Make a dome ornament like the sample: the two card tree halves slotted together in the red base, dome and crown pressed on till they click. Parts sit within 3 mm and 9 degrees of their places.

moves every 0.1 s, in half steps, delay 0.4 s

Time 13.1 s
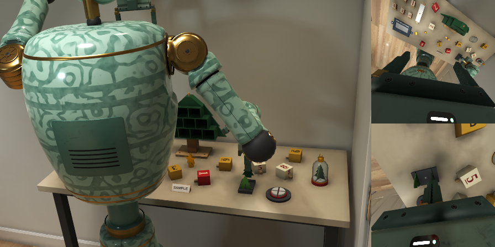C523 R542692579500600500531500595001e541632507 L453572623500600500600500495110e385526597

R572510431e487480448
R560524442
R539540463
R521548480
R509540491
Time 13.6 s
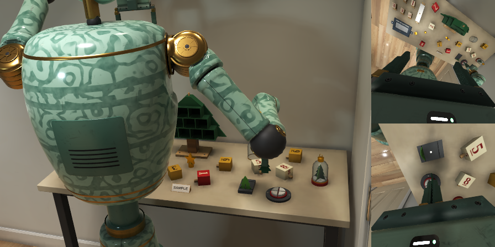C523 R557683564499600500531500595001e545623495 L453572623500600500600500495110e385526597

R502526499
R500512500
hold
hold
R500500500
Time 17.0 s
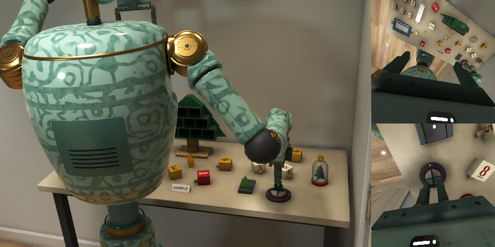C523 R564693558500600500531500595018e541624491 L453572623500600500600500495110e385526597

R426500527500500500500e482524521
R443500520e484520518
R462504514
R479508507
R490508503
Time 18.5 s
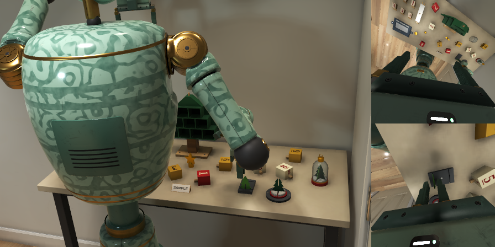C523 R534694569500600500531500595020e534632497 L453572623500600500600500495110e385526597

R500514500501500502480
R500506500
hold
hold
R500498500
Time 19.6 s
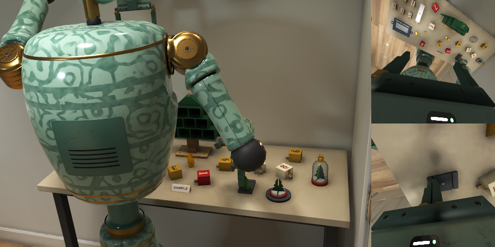C523 R535702568500600500531500595002e532634498 L453572623500600500600500495110e385526597

R529450491498550501500e500498496
R535474490498560501500e495500496
R544490490498564501500e494502497
R550496487498564501500e492504498
R554500487500564500500
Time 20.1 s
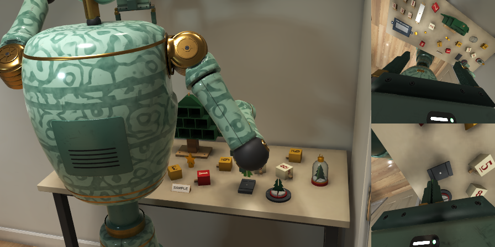C523 R537687568500600501550499587002e534632495 L453572623500600500600500495110e385526597

R554500487500564500500
R554500487500562500500
R552500487500562500500e497506506
R550500487500562500500e496508509
R546500489500558500500e499506510
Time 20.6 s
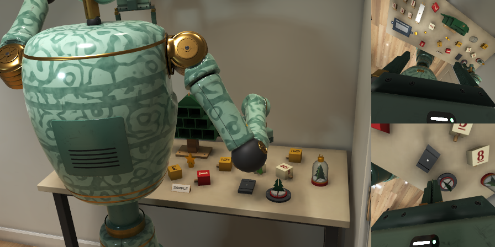C523 R549683565500600500589500545002e532632495 L453572623500600500600500495110e385526597

R536504492500548500500e499504510
R526506493500538500500e496506509
R513508495500524500500
R506508499500514500500
R500506500499508498500
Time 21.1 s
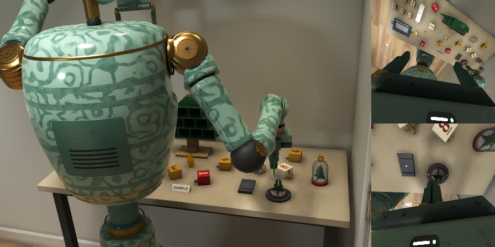C523 R562683561500600501599500490002e532633496 L453572623500600500600500495110e385526597

hold
hold
hold
R500502500
R499506503500498500500
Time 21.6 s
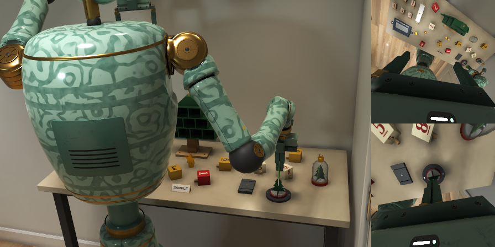C523 R566685560500600500595500468002e531634497 L453572623500600500600500495110e385526597

R498508505498498501500
R499508503
R500510500
R497512499
R498510501
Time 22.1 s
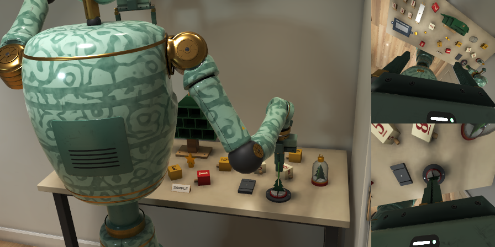C523 R566686561500600500595500469002e531635498 L453572623500600500600500495110e385526597

R500510500
R500510500
R499512498
R499510498
R500510500
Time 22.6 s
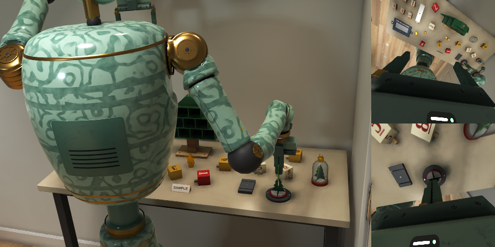C523 R566689561500600500595500469002e530635499 L453572623500600500600500495110e385526597

R500510500
R500512500
R499512498
R499510498
R500510500
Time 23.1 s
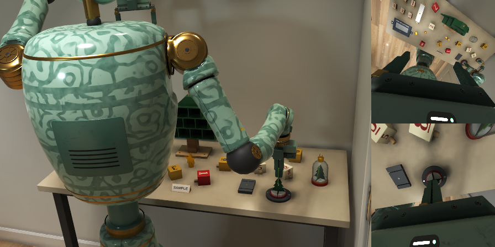C523 R566692561500600499595500469002e529636499 L453572623500600500600500495110e385526597

R500510500
R500512500
R500510500
R500510500
R500510500
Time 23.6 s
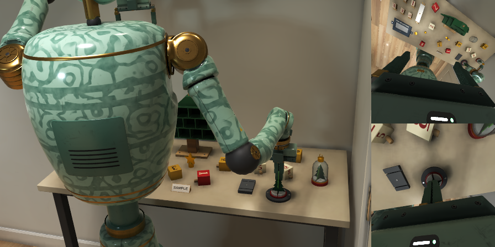C523 R566696561500600499595500469002e529636500 L453572623500600500600500495110e385526597

R500510500
R500510500
R499512498
R499512498
R500510500
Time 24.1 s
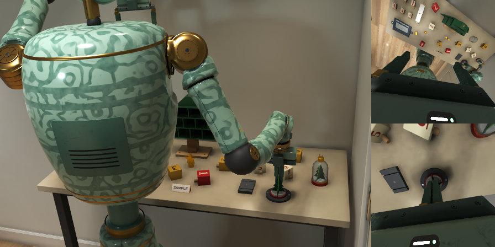C523 R566699561500600499595500469002e528637500 L453572623500600500600500495110e385526597

R500508500
R500500500
hold
hold
hold
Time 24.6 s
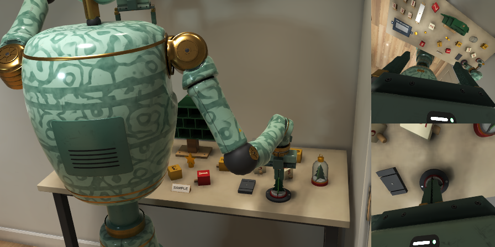C523 R566701561500600499595500469002e528637501 L452572623500600500600500495110e385526597

hold
hold
R500500500500500500515
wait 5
R499496498
R499482498
R499464498
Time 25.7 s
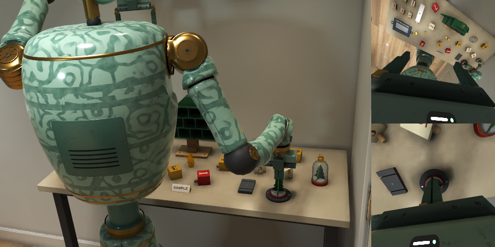C523 R566701561500600499595500469002e528637501 L453572623500600500600500495110e385526597

R500444500
R499428503500502500506
R495430525500506500500e523494513
R490442553500510500510
R487468580500516500500
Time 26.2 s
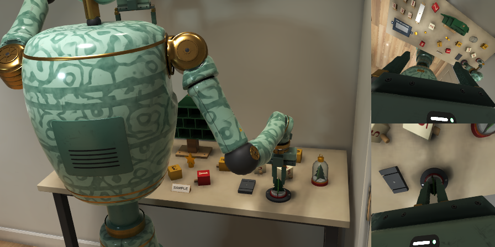C523 R566698561500600499595500469017e528637500 L453572623500600500600500495110e385526597

R485488597500520500509e524512585
R484498604500522500500e513516595
R484498604500522500510e508512598
R483498603501522502500e501508598
R483496603503522501510e494502599
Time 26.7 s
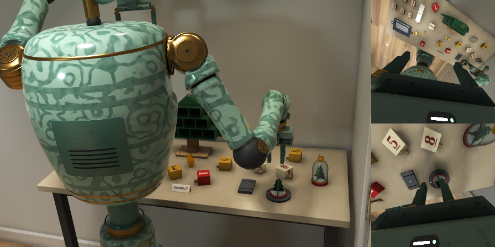C523 R564683571501600500592499462033e535636506 L453572623500600500600500495110e385526597

R483498603502522499500e490498599
R483498603502520499509e487492598
R483498598503520501500
R483498591503520501505
R487500573502516499500
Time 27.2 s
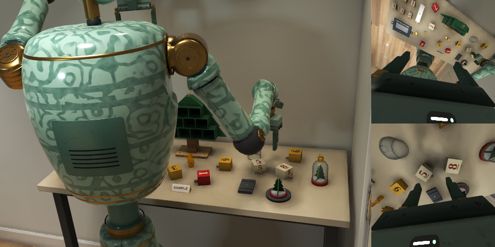C523 R560682599500600499583499444062e537638532 L453572623500600500600500495110e385526597

R491502555502512499500
R493506533503510501500
R496508518503508501500
hold
R498502501
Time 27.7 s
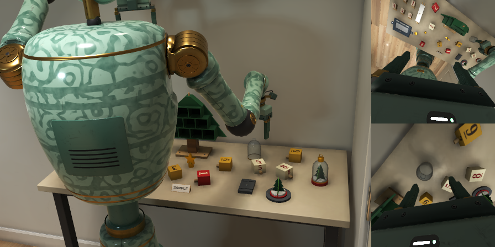C523 R556682624501600499571499430076e533634556 L453572624500600500600500495110e385526597

R499500498500500500500
hold
R500502500500500500497
R497516499
R493534499
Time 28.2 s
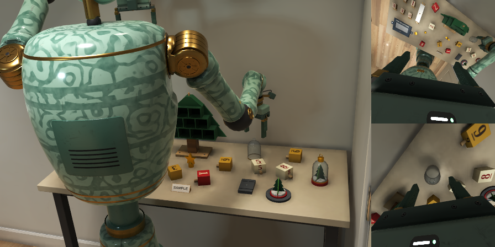C523 R555684629500600500567500426076e532632560 L453572623500600500600500495110e385526597

R493552499498500501500
R496564500498500501497
R498568501
R500566500
R500554500
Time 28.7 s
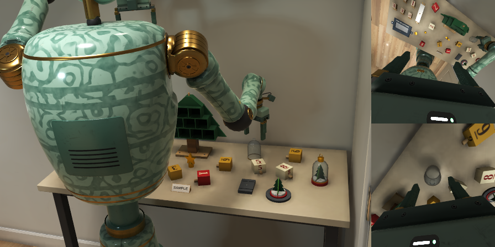C523 R554688629500600500567500426073e532633560 L453572623500600500600500495110e385526597

R500540500
R499526498
R500516500502500499495
R498508501
R498502501500500500495
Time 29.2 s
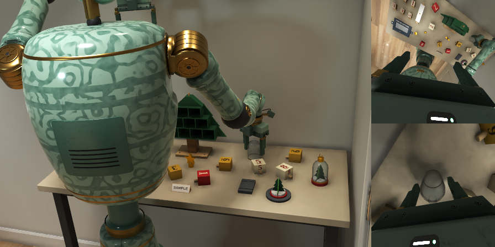C523 R554705629500600499567499426070e531632564 L453572624500600500600500495110e385526597

R499498498
R499498498500500500495
hold
R500498500500500500495
hold
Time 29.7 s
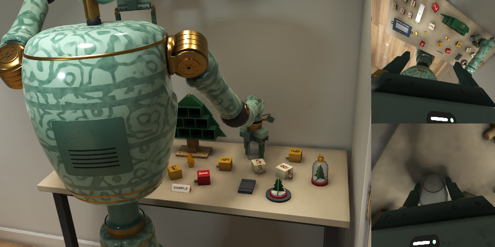C523 R554709629500600499567499426061e530631565 L453572623500600500600500495110e385526597

R500496500
R499484498500498500500
R501468497500494500495
R501446497500492500500
R500428496500490500500
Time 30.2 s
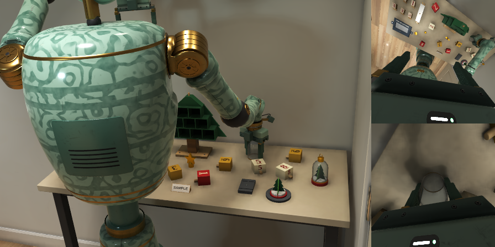C523 R554709629500600499567499426054e530631565 L453572624500600500600500495110e385526597

R501416486500484500500
R503416469500478500500
R510440440500470500500
R514468413498464501500
R514490399498462501500
